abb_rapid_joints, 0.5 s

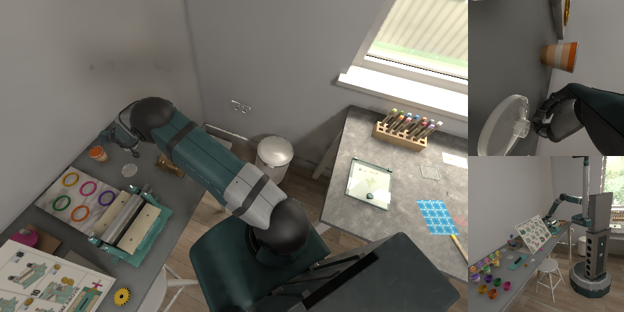R joints -26 66 75 -22 -64, 755 316 869, 74 -24 -63, 31 95 1, 18, tips 16 32 124, 23 65 125, 7 65 125. Torso joints 681. Base. Head -28 58. Camera 1 141 1618, 47 -25 -85, -47 -88 0
MoveAbsJ [-26.2,66.4,75.5,-22.4,-63.7], vmax, fine, tool0;
g_MoveTo 18.2;
Set_thumb [15.5,31.7,123.8];
Set_index [23.3,64.8,125.0];
Set_middle [6.5,65.0,124.9];
Set_torso [680.7];
Set_base [0.0,0.0,0.0];
Set_head [-28.0,58.1];

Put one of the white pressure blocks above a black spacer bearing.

MoveAbsJ [-26.0,66.1,73.6,-17.3,-59.6], vmax, fine, tool0;
g_MoveTo 18.4;
Set_thumb [14.4,31.2,124.0];
Set_index [23.4,65.7,125.1];
Set_middle [6.5,63.6,125.0];
